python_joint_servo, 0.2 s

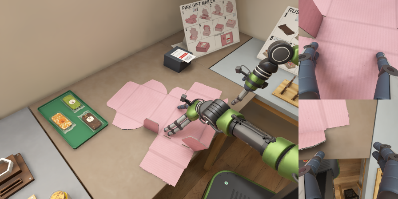R joints -6 -34 119 19 -70 88, 295 -219 82, 25 -36 -90, -8 -93 35, 112, tips 0 -65 146, 12 64 147, -12 64 147. L joints -30 -8 81 26 -23 92, 489 27 19, 64 12 -75, 14 -99 -4, 126, tips 0 75 145, 12 -74 147, -12 -76 146. Torso joints 783. Base. Camera 302 547 692, 36 -59 -72, -85 -53 1
right.servo_j([-0.102, -0.600, 2.084, 0.327, -1.214, 1.537])
right.gripper.move(0.112)
right.move_thumb(0.000, -0.065, 0.146)
right.move_index(0.012, 0.064, 0.147)
right.move_middle(-0.012, 0.064, 0.147)
left.servo_j([-0.531, -0.145, 1.411, 0.461, -0.399, 1.611])
left.gripper.move(0.126)
left.move_thumb(0.000, 0.075, 0.145)
left.move_index(0.012, -0.074, 0.147)
left.move_middle(-0.012, -0.076, 0.146)
torso.move(0.783)
base.move(0.000, 0.000, 0.000)

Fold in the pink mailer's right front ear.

right.servo_j([-0.069, -0.517, 1.968, 0.340, -1.196, 1.494])
left.servo_j([-0.531, -0.135, 1.379, 0.463, -0.395, 1.609])
left.move_middle(-0.012, -0.068, 0.149)
